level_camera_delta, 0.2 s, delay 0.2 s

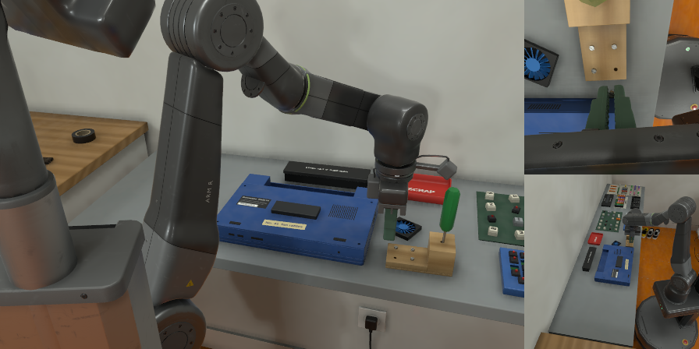R 210 548 771, 0 100 0, -25 0 -97, 6. Base. Camera 1438, -3 47 88, 100 5 0

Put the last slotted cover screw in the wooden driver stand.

R512524490499500499501 B500500500
